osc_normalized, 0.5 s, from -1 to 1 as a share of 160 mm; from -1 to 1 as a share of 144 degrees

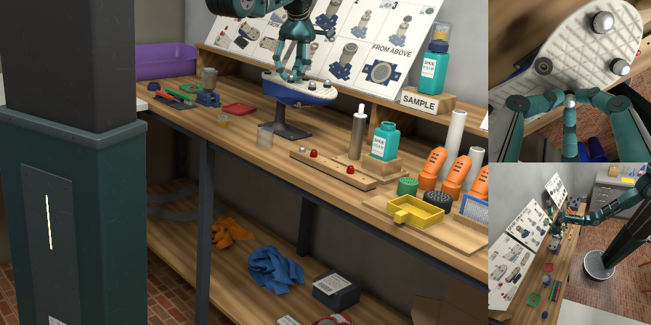R 622 -49 180, -13 -1 -99, -99 -11 13, 17, tips 0 -17 152, 15 9 153, -15 8 153. Base. Camera -696 -640 504, 81 44 -38, 50 -86 6

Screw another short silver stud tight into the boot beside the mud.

[-0.005, 0.002, -0.005, -0.011, 0.014, 0.387, 0.63, 0.000, -0.025, 0.000, 0.022, 0.010, 0.001, -0.030, 0.016, 0.001, 0.000, 0.000, 0.000]
